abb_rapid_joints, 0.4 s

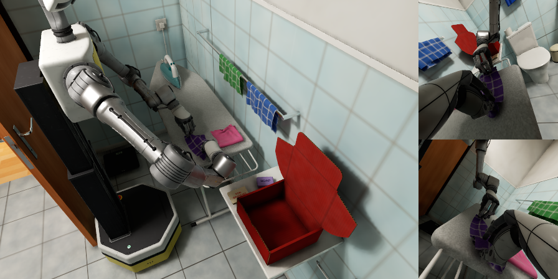R joints 38 68 -91 88 -2 46 40, 461 -258 51, 2 48 -87, 4 87 49, 22, tips 15 32 134, 25 69 136, 6 70 136, -11 64 132. L joints 24 27 -70 117 16 -50 21, 424 -80 58, 9 -19 -98, -41 89 -21, 0, tips 19 -51 131, 26 -63 136, 6 -57 133, -11 -56 131. Torso joints 896. Base. Camera 183 -1079 999, 24 67 -70, 92 -39 -6
T_ROB_R: MoveAbsJ [37.7,68.1,-90.7,88.2,-2.4,45.8,39.6], vmax, fine, tool0;
T_ROB_R: g_MoveTo 21.8;
T_ROB_R: Set_thumb [15.4,31.5,134.3];
T_ROB_R: Set_index [25.0,69.0,135.6];
T_ROB_R: Set_middle [6.3,70.1,135.6];
T_ROB_R: Set_ring [-11.2,63.9,131.7];
T_ROB_L: MoveAbsJ [24.1,27.2,-70.0,117.2,15.7,-49.8,20.6], vmax, fine, tool0;
T_ROB_L: g_MoveTo 0.0;
T_ROB_L: Set_thumb [18.8,-50.6,131.4];
T_ROB_L: Set_index [26.3,-62.6,135.6];
T_ROB_L: Set_middle [5.7,-56.5,133.2];
T_ROB_L: Set_ring [-11.1,-56.3,131.0];
Set_torso [895.5];
Set_base [0.0,0.0,0.0];

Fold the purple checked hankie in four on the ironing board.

T_ROB_R: MoveAbsJ [37.6,68.2,-90.7,88.1,-2.4,45.9,39.5], vmax, fine, tool0;
T_ROB_R: g_MoveTo 5.6;
T_ROB_R: Set_thumb [16.9,38.8,134.4];
T_ROB_R: Set_index [25.1,59.1,135.8];
T_ROB_R: Set_middle [6.3,60.0,135.7];
T_ROB_R: Set_ring [-11.2,54.0,131.8];
T_ROB_L: Set_thumb [19.8,-63.5,125.5];
T_ROB_L: Set_index [23.2,-49.7,130.5];
T_ROB_L: Set_middle [5.7,-55.9,132.9];
T_ROB_L: Set_ring [-11.1,-56.7,131.0];
